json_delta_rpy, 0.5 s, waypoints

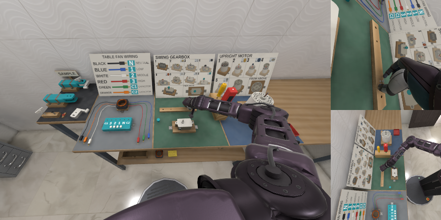R 543 -317 849, 17 -33 -93, 89 45 0, 9, tips 13 24 104, 13 55 105, 5 37 62, -8 34 55, -18 33 49. Base. Head -17 52. Camera 123 -25 1449, 59 -18 -79, -29 -96 0

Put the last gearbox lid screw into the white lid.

{"arm": {"position": {"x": -0.2, "y": -0.6, "z": -0.6}, "grip": 0.00, "thumb": {"thumb_x": -0.3, "thumb_y": 7.8, "thumb_z": 0.1}, "index": {"index_x": 0.0, "index_y": -6.4, "index_z": 0.2}, "middle": {"middle_x": 0.0, "middle_y": 0.0, "middle_z": 0.1}, "ring": {"ring_x": 0.0, "ring_y": 0.0, "ring_z": 0.1}, "little": {"little_x": 0.2, "little_y": 0.0, "little_z": -0.6}}, "base": {"forward": -0.3, "left": -0.1, "turn_left": 0.0}}
